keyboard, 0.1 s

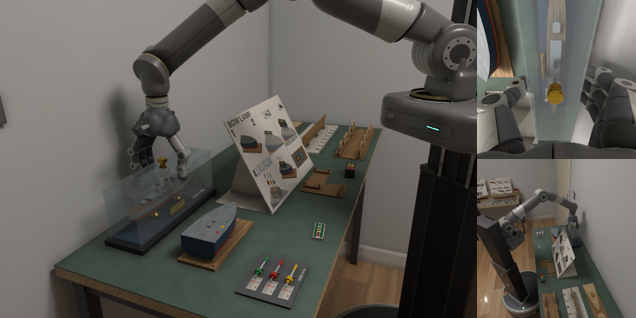R -220 385 967, -2 100 0, -90 -2 44, 98, tips 0 -64 176, 30 57 179, 0 57 178, -30 58 178. Base. Camera 1334, -1 35 94, 100 2 0

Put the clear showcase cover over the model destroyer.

> r12 z7 thumb 0 -2 0 index 0 2 0 middle 0 2 0 ring 0 2 0
